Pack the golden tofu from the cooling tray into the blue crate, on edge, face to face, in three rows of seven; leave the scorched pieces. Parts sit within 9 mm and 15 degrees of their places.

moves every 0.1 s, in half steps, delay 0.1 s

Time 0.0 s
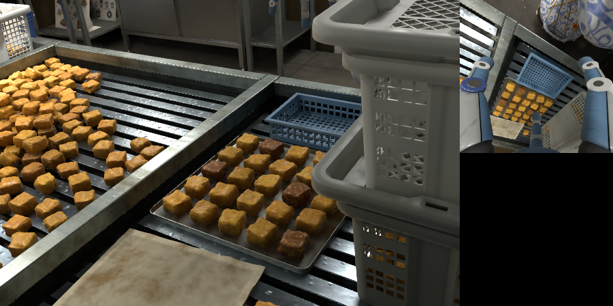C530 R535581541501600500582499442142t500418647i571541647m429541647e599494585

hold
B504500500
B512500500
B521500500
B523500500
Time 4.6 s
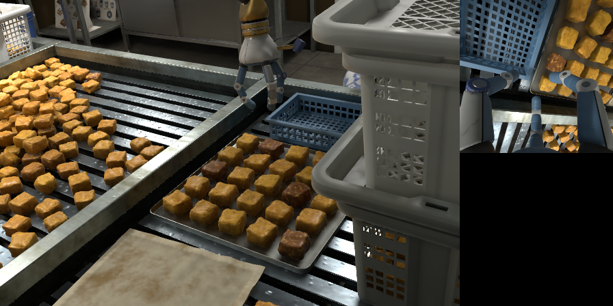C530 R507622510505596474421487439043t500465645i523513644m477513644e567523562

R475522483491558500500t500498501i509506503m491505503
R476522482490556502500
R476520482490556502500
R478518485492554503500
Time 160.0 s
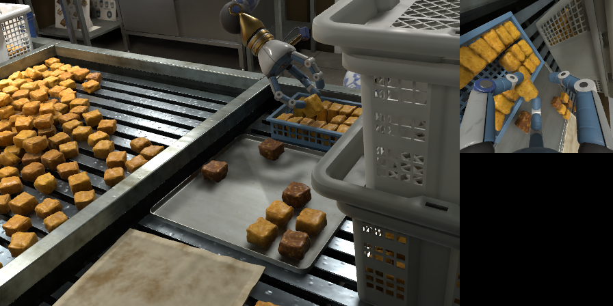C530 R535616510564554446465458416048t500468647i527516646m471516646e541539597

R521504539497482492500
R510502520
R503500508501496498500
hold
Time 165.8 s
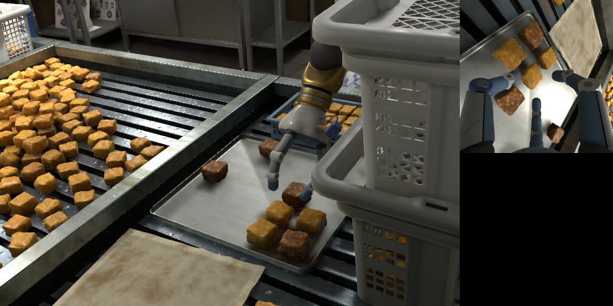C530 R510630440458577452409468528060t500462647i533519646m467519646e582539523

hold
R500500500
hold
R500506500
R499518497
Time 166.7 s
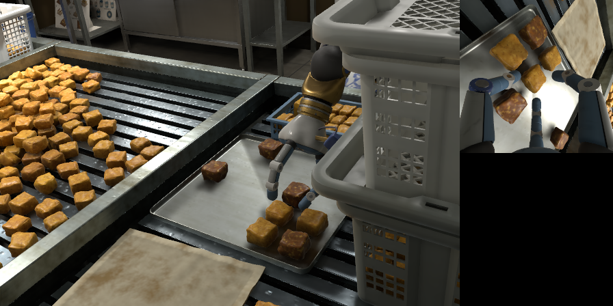C530 R509636438458577453410468528060t500462647i533519646m467519646e580543520

R490508489
R495502496
hold
hold
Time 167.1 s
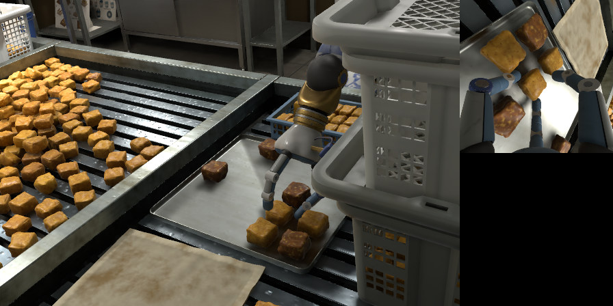C530 R507638436458577452410468528060t500462647i533519646m467519646e578545519

R500500500
Rt500505500i496498500m504498500
hold
Rt500505500i496498500m504498500
Rt500503500i497498500m504498500
Rt500501500i499499500m501499500
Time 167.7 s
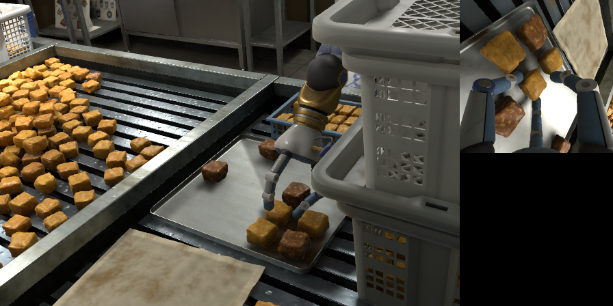C530 R507638436458577452410468528051t500467647i529517646m471518646e578545519

hold
R500490500
R501472503500494500500t500502500i499500500m501498500
R504452506499488502500
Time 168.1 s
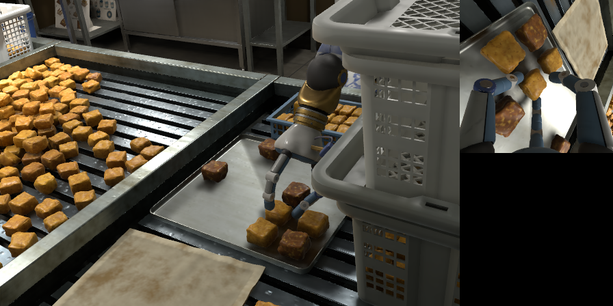C530 R508636436458577452409468528050t500467647i528516646m471517647e578544520

R506432510497484501500
R510428525497476501500
R514442553495464502500m502499499
R518456573494456504500
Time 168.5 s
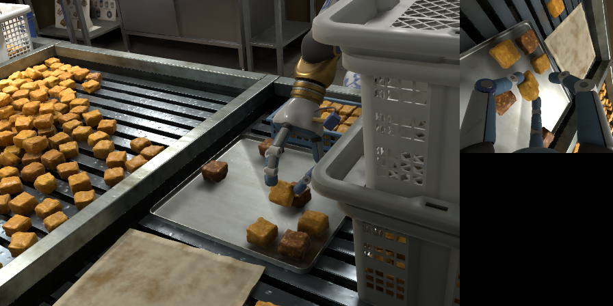C530 R510623440465576444407467514049t500468647i527516646m471517647e571533536

R521466581494454504500e428462632
R524478585493454501500e435478626
R523486591492450498500e441492623
R521488594491448500500e450502614
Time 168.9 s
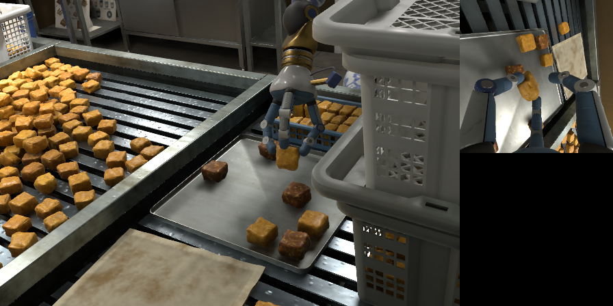C530 R515616458485572432408465483048t500468647i527516646m472517646e558527564

R522496593492448498500e459510600
R524502594490446497500e466516586
R523504595491446496500e469518574
R523504595492448494500e471520561
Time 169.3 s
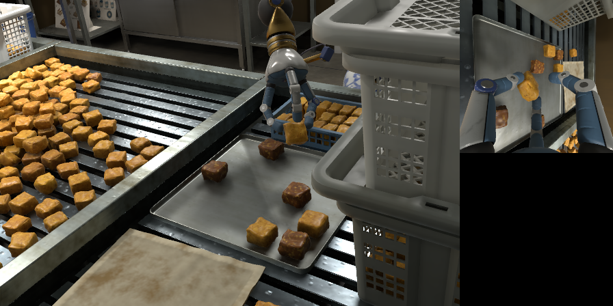C530 R521615479513566426421462452048t500468647i527516646m472517646e551529583

R521506594492448494500t500501499e471524551
R521506594492446494500
R522506593495448493500m500499500
R521506590495450491500
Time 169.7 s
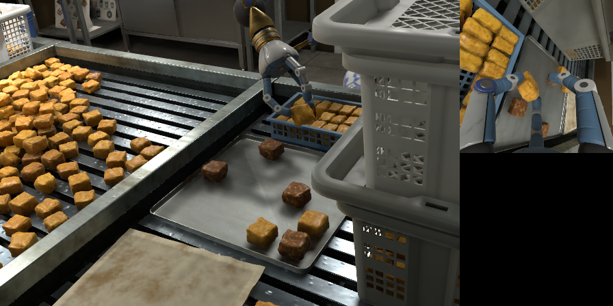C530 R527615499543561433444460428048t500468646i527516646m472517646e546533593

R518506582495454491500
R516506570496460494500m501499500
R513504553498468495500
R507502537500478496500
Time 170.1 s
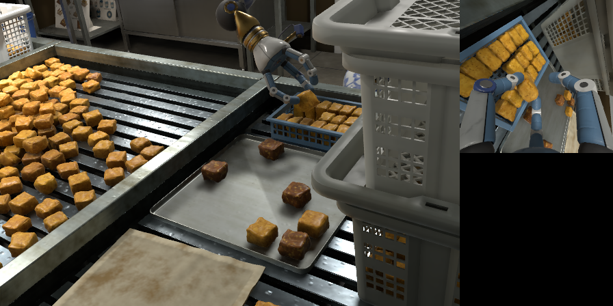C530 R532616516564556447467459415048t500468646i527516646m471517646e542538597

R505502518
R502500505501496498500
hold
hold
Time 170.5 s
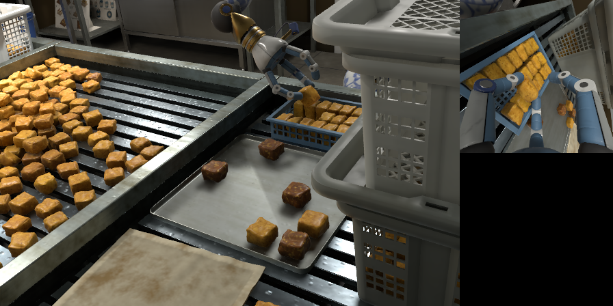C530 R533616520569555453473459413048t500468646i527516646m471517647e541539597

hold
hold
hold
hold
R506504496506500510500t500502500i499499500m503499500
